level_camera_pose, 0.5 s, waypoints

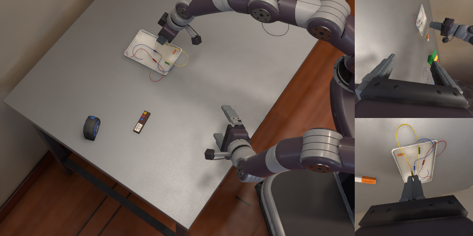R -52 1508 935, -38 92 5, -45 -14 -88, 4. L 137 1463 610, -28 49 83, 19 -82 54, 94. Camera 1590, 0 92 39, 100 0 0
R487877484462592505455486412004 L534866402472549583519418554094

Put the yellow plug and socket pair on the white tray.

R487888484460591510449487415000 L534866402473549583519418554094
